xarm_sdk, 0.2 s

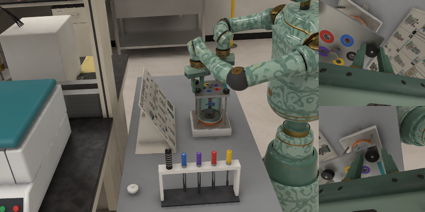R 351 -133 245, 0 0 -100, -99 12 0, 42. L 483 -22 243, 0 0 -100, 96 29 0, 27. Base. Camera 616 1402 982, 3 -87 -50, -100 0 -6
right.set_servo_cartesian([350.5, -133.4, 245.0, -180.0, -0.1, -97.1])
right.set_gripper_position(328)
left.set_servo_cartesian([482.6, -22.3, 243.2, 179.9, -0.1, 106.8])
left.set_gripper_position(208)
base.move(0.0, 0.0, 0.0)

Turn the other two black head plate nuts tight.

right.set_servo_cartesian([349.6, -134.0, 244.5, -180.0, -0.1, -96.9])
left.set_servo_cartesian([483.1, -21.0, 243.7, 180.0, -0.1, 106.8])
left.set_gripper_position(324)
base.move(-0.1, 0.1, 0.0)
